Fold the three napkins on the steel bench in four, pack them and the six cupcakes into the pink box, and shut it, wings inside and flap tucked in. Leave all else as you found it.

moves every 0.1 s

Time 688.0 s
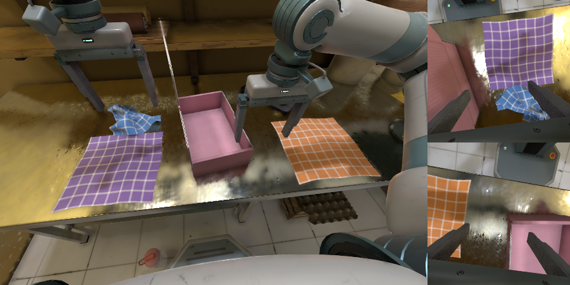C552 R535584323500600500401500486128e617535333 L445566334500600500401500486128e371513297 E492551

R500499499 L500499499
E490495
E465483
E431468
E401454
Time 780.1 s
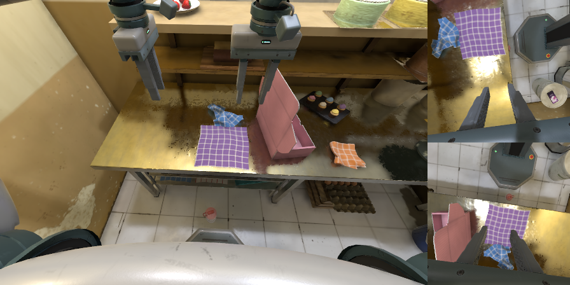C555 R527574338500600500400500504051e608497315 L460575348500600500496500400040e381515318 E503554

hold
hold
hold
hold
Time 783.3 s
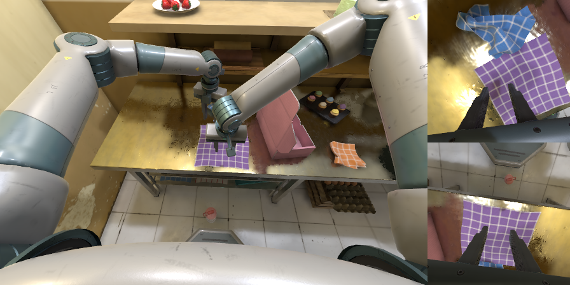C555 R512639339501598521400500505048e580524336 L499640383500600500593500465043e427549344 E503554

R498533500503501500500e492529508 L525531506501486500500
R498530500503501500497e490526506 L524530506501487500500
R499528500 L522527506501488500500e532521501
R499526500502501500500 L521526505501489499500e529519500
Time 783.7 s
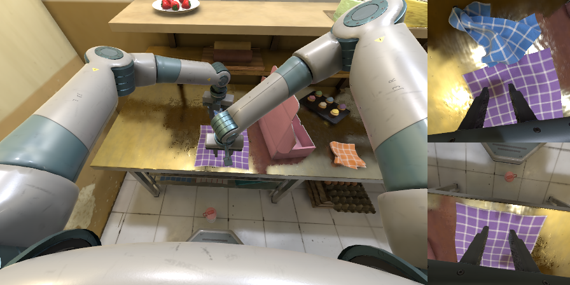C555 R511650339502597524400500506045e576534338 L507651385500600500598500480043e437557344 E503554

R499522501 L518521504501491499500
R499519500502501500500 L516519503500492500500
R499516500 L513515502500493500500
R499512499 L510511502500495500500
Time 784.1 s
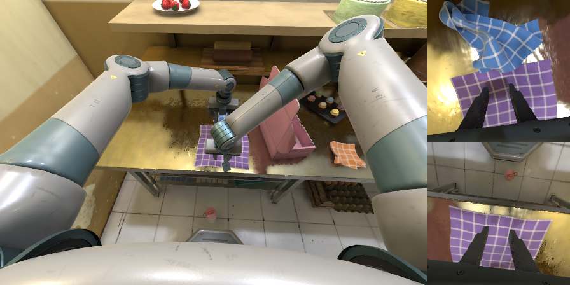C555 R511658340502597525400500507045e574540339 L512658387500600499600500490043e445561344 E503554

L506507500501497500500
R499502499 L502503500
hold
hold
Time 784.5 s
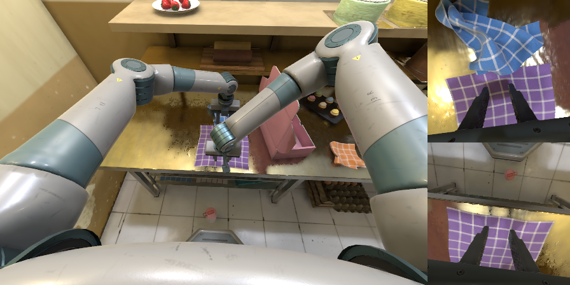C555 R511660340502597526400500507045e574542339 L514660388500600500600500493043e447563344 E503554

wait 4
L499498499
hold
R499500499
L499499499
hold
R500499499
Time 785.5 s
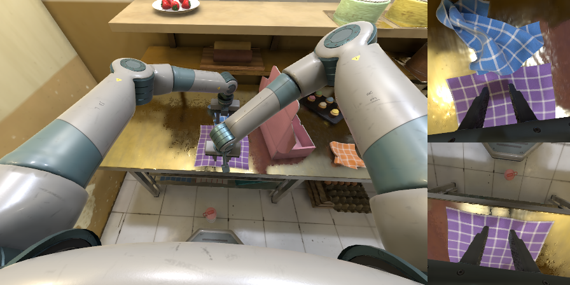C555 R511660340502597526400500507045e574542339 L514660388500600500600500493043e447563344 E503554

hold
R500500499 L500500499
R500503499e504509500 L501503499
R500507499e507516500 L502507499
R500510499e508522500 L502511498e506507498
R501512499e507522500 L502512498e507511498
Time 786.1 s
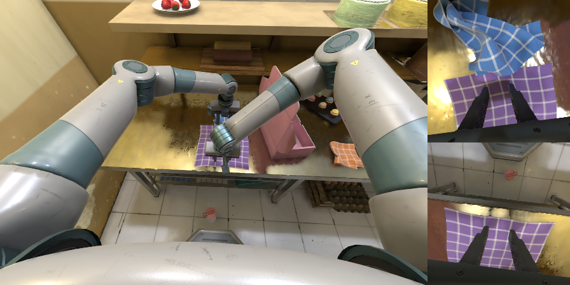C555 R511662340502597525400500507045e576546339 L514662388500600500600500493043e448564344 E503554

R501511499 L502511498
R500509499 L501509499
R499507499 L500508499
R499506499 L500506499
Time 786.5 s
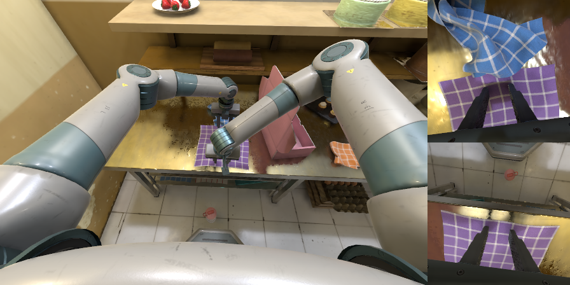C555 R511665340502597526400500507045e576551339 L515666388500600500600500493043e449567343 E503554

R500505499 L500504499
R500503499 L500502499
hold
hold
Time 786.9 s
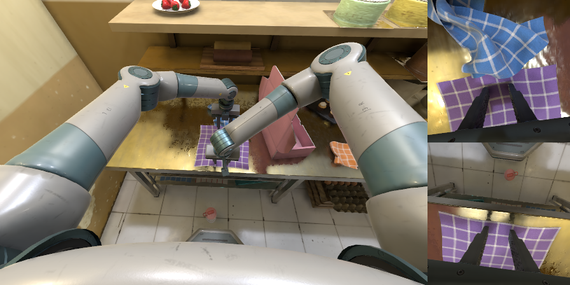C555 R511666340502597526400500507045e576552339 L515667388500600500600500493043e449568343 E503554

R499501499500500500490 L499501499500500500493
L498501499500500500490
R498501499 L497501499
R498501499500500500490 L497501499500500500491
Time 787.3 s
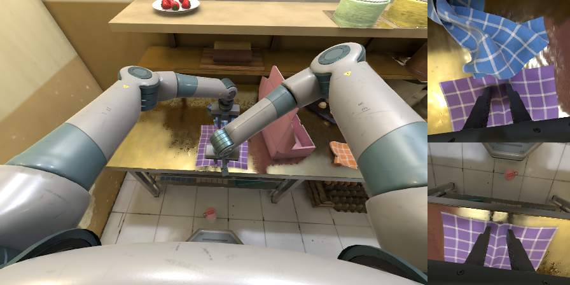C555 R510666340502597526400500507035e576552339 L515667388500600500600500493033e449568343 E503554

R498501499500500500490 L497501499
R498501499500500500496 L497501499500500500496
R498501499 L497501499
R498501499500500500494 L497501499500500500494
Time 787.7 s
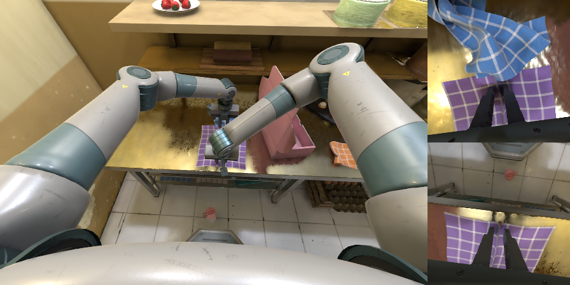C555 R510666340502597526400500507021e575552339 L514667388500600500600500493020e448568344 E503554

R498501499 L497501499
R498501500500500500494 L497501499500500500495
R497501500
R498501500500500500497 L497501499500500500497
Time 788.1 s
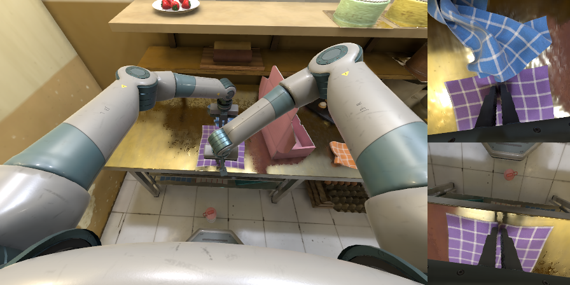C555 R509666340502597526400500507009e575552339 L513667388500600500600500493010e448568344 E503554

R498501499
R498501499 L497501499
R497501499 L497501499500500500495
hold
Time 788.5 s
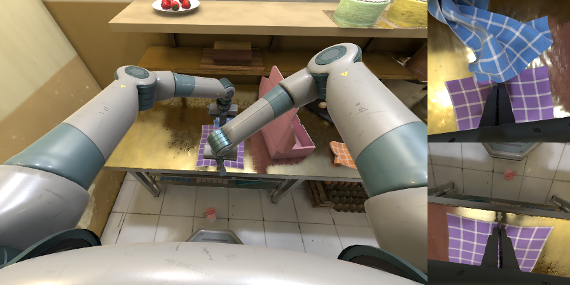C555 R508666340502597526400500507004e574553340 L513667388500600500600500493002e447568344 E503554

R497501499 L497501499
hold
hold
hold
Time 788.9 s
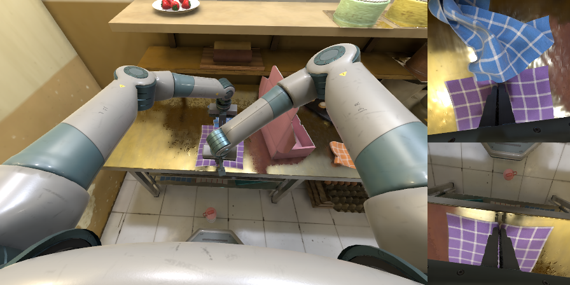C555 R508666340502597526400500507004e574553340 L512667388500600500600500493002e446567344 E503554

R499500496 L498500495
R499500492 L498500492
R498499488500500500495 L498499487
R498498486 L498498485
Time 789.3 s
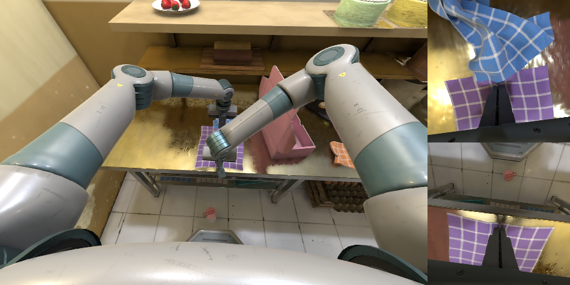C555 R508666338502597526400500507002e574553339 L512667385500600500600500493002e445567343 E503554

R498497486 L498496485
R498495487e495499500 L498495487
R497492490e496493501 L497491491
R496488492 L496488494
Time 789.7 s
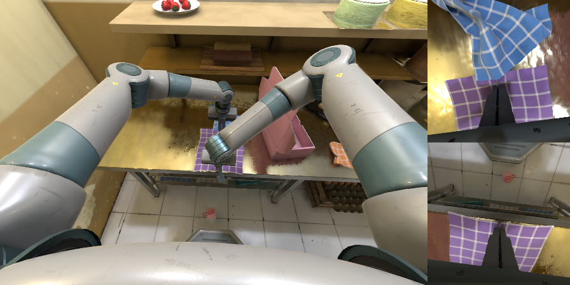C555 R507665334502597526400500507002e572553339 L511666382500600500600500493002e442565344 E503554

R495483495 L494483495
R493477497 L493477496
R491474497 L492473496
R490472497 L490471497
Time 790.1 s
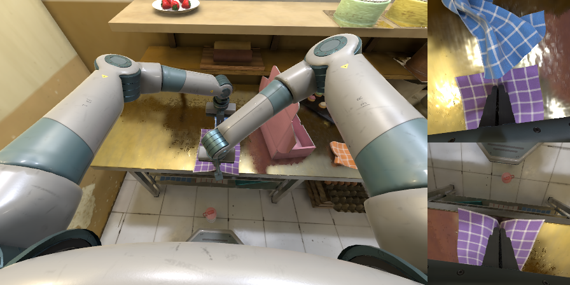C555 R505657333502597526400500507002e571548340 L509658381500600500600500493002e438561344 E503554

R489471498e495478500 L489471498
R489472499e492479499 L489472499
R488474500e492479499 L488474500
R488476501e494483499 L488475502
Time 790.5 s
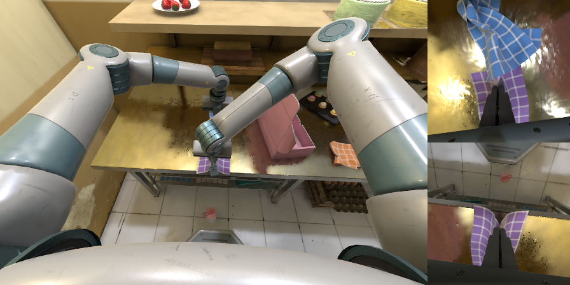C555 R501648333502597526400500507002e568541339 L505649381500600500600500493002e433554344 E503554

R486476505e494482499 L486476504
R485476507e494483499 L485476507
R484476510e492483498 L484476509
R484477510e493485498 L484477510
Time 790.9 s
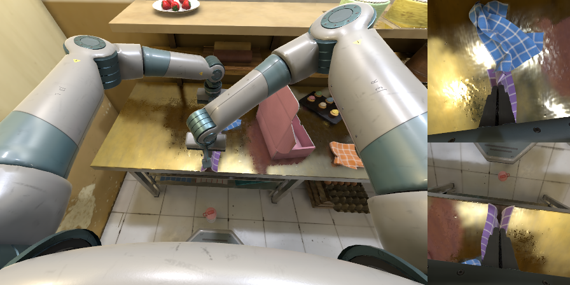C555 R496641335502597526400500507002e565535339 L500642383500600500600500493002e429550344 E503554

R485479511e494487498 L485478511
R487481510e494487498 L487480510
R489485508e496492499 L489484508
R492488506e497494499 L491488506
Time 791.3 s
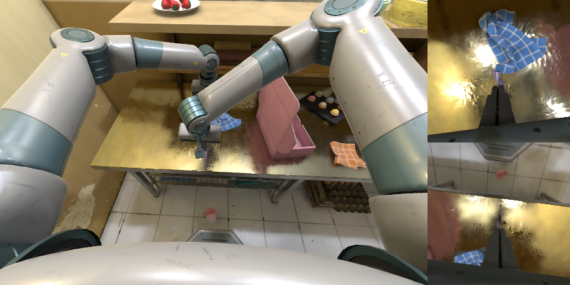C555 R491635339502597526400500507002e563530338 L495635387500600500600500493002e425546343 E503554

R495492503 L495492503
hold
hold
hold
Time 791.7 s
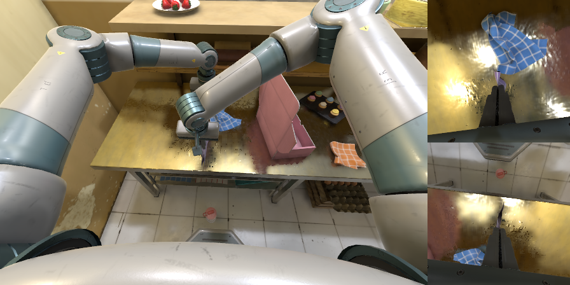C555 R490633340502597526400500507002e562529338 L494634388500600500600500493002e425545343 E503554

hold
hold
R501500499
L501500499
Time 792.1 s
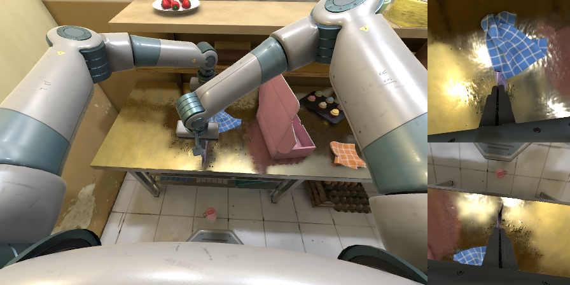C555 R490633340502597526400500507002e562529338 L494634388500600500600500493002e425545343 E503554

hold
hold
R501499499 L501499498
hold
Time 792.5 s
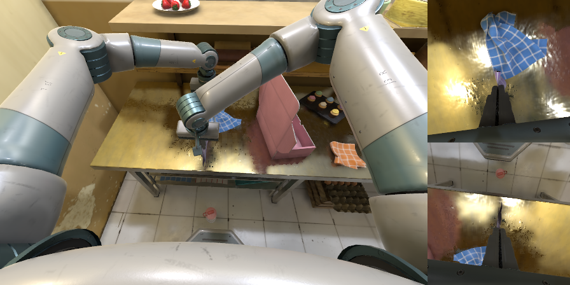C555 R490633340502597526400500507002e562529338 L495634388500600500600500493002e425545343 E503554

hold
hold
hold
R497501499 L497500499
R492502499 L492502500
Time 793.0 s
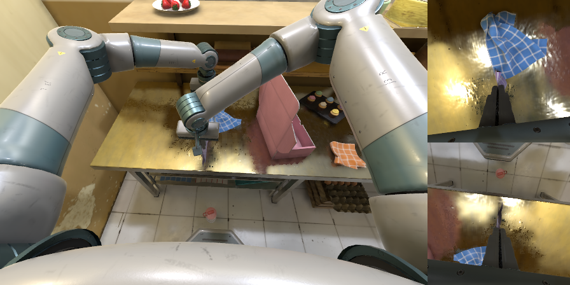C555 R490634340502597526400500507002e562529338 L494634388500600500600500493002e424545343 E503554

R487504499 L487504500
R483505500 L483506500
R482507500 L481507500
R481508500 L481507500
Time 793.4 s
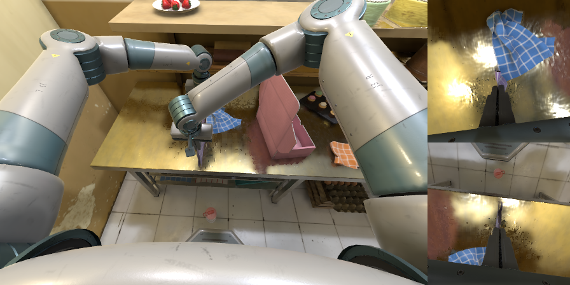C555 R485636340502597526400501507002e557531338 L489637388500600500600500493002e421546342 E503554

R482509500 L482508500
R483509500501500499500 L483508500500500499500
R484510500500500498500 L484510500500500498500
R484511500500500496500 L484511500500500496500
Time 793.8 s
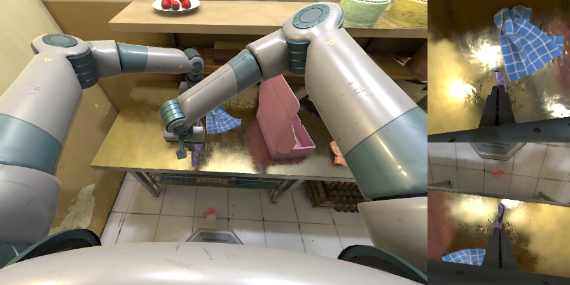C555 R479639340504597526400502507002e551535338 L483640388502600500600498493002e415548341 E503554

R484512501500500495500 L484513500500500495500
R484514500500500494500e468510496 L484513501500500493500
R484514500500500493500 L483514501500500493500
R484514501500500493500 L483514501500500492500
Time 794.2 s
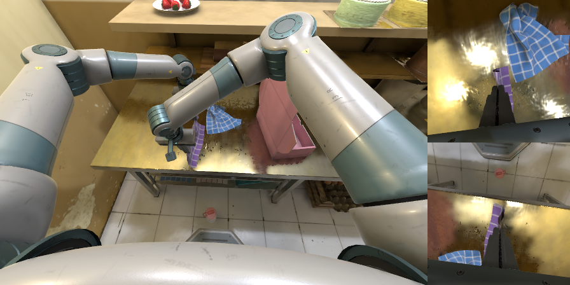C555 R473644341511596525401510507002e540538337 L477645389509600500599491493002e408552339 E503554

R483514500500500493500e468522494 L483515500500500492500
R483515501501500493500e474532495 L483515500500500492500
R482517500500500492500 L482517500500500492500
R481517501500500491500e472544491 L481517501500500491500
